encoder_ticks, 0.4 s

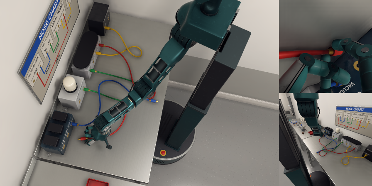R joints -69 33 57 0 -91 33, 327 497 9, 51 36 -78, 63 45 63, 28, tips 0 29 106, 18 11 152, -15 8 151. Torso joints 799. Base. Camera -40 755 1440, 16 -40 -90, -88 -47 5
1266,2424,2700,2052,1010,2428,28,0,29,106,18,11,152,-15,8,151,799,0,0,2048

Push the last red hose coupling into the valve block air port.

1266,2424,2697,2053,1010,2427,4,0,29,107,-3,-1,141,8,-5,134,799,0,0,2048
